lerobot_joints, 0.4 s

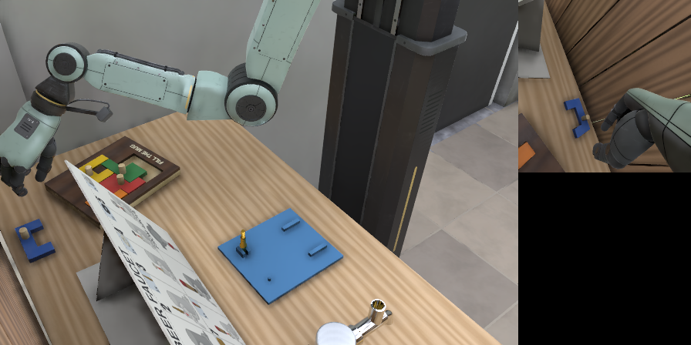R joints 36 12 95 25 -75 -68, 583 -270 869, 13 -29 -95, 90 43 -1, 14, tips 19 33 148, 21 80 150, 8 53 90, -13 48 79. Torso joints 702. Base. Camera 672 623 1554, -45 -61 -65, -81 59 1
{"j1.pos": 36.4, "j2.pos": 12.1, "j3.pos": 95.4, "j4.pos": 24.8, "j5.pos": -75.2, "j6.pos": -67.6, "grip.pos": 12, "thumb_x.pos": 19.3, "thumb_y.pos": 32.8, "thumb_z.pos": 148.4, "index_x.pos": 20.6, "index_y.pos": 79.9, "index_z.pos": 150.3, "middle_x.pos": 7.9, "middle_y.pos": 52.7, "middle_z.pos": 89.5, "ring_x.pos": -13.5, "ring_y.pos": 48.2, "ring_z.pos": 79.5, "t1.pos": 701.8, "forward.pos": 0.0, "left.pos": 0.0, "turn_left.pos": 0.0}

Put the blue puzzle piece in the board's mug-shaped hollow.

{"j1.pos": 37.5, "j2.pos": 23.9, "j3.pos": 77.1, "j4.pos": 38.8, "j5.pos": -90.0, "j6.pos": -101.1, "grip.pos": 12, "thumb_x.pos": 19.4, "thumb_y.pos": 32.6, "thumb_z.pos": 148.5, "index_x.pos": 20.5, "index_y.pos": 79.8, "index_z.pos": 150.3, "middle_x.pos": 7.8, "middle_y.pos": 52.8, "middle_z.pos": 89.6, "ring_x.pos": -13.5, "ring_y.pos": 48.1, "ring_z.pos": 79.4, "t1.pos": 701.8, "forward.pos": -0.1, "left.pos": 0.0, "turn_left.pos": 0.0}
